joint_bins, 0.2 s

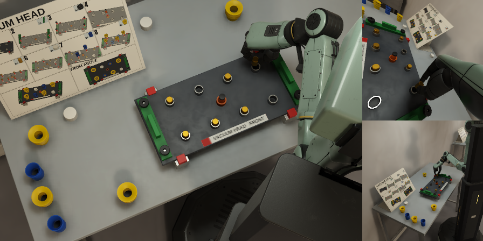R joints -17 -6 109 36 -92 -72, 372 223 953, 1 1 -100, -8 100 1, 3, tips 20 42 148, 21 74 150, 8 54 75, -14 51 68. Torso joints 837. Base. Camera -296 164 2245, 30 13 -94, 41 -91 1

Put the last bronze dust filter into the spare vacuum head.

131 128 126 129 127 122 0 128 128 128 128 128 128 128 128 128 128 128 128 128 128 128 128
